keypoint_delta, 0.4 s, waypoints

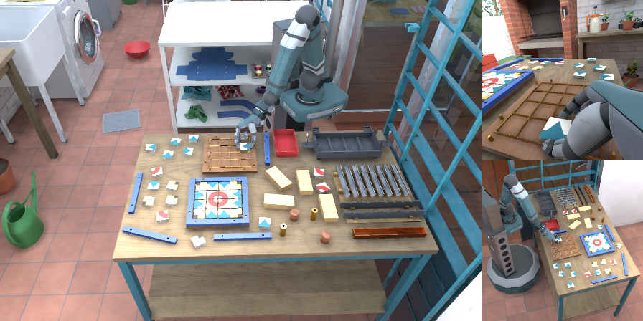R 15 1033 1157, -1 68 -73, -100 -1 0, 24, tips 16 20 124, 15 72 126, 6 45 64. Base. Camera 1067, 0 70 72, 100 0 0

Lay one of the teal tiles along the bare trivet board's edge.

R505482494510506505497505502t500496500i500506500m500499503
